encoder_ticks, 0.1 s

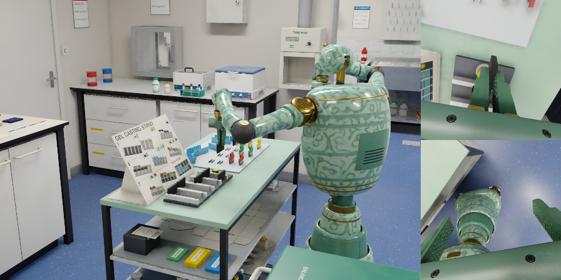R joints 119 51 -90 115 -113 123 -156, 409 -216 237, 0 0 -100, 0 -100 0, 110. L joints 132 105 -109 123 142 -136 17, 298 483 146, 1 0 -100, -81 -59 -1, 7. Torso joints 328. Base. Camera -1421 1541 741, 83 -48 -28, -50 -86 0
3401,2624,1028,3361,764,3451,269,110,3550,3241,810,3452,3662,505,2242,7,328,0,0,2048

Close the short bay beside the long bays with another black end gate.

3403,2623,1028,3361,764,3452,269,110,3468,3338,920,3447,3697,443,2172,0,328,0,0,2048
